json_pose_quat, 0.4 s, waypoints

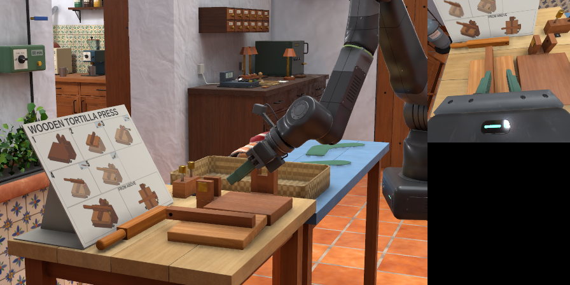R 559 317 130, 73 -16 -66, -25 -97 -4, 33. Base. Camera 425 1796 468, 12 -98 -17, -99 -12 0
{"arm": {"position": [0.559, 0.317, 0.130], "rotation": [0.035, 0.903, -0.123, 0.411], "gripper": 0.033}, "base": [0.000, 0.000, 0.000]}

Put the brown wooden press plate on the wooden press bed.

{"arm": {"position": [0.573, 0.353, 0.093], "rotation": [0.065, 0.908, -0.104, 0.401], "gripper": 0.056}}
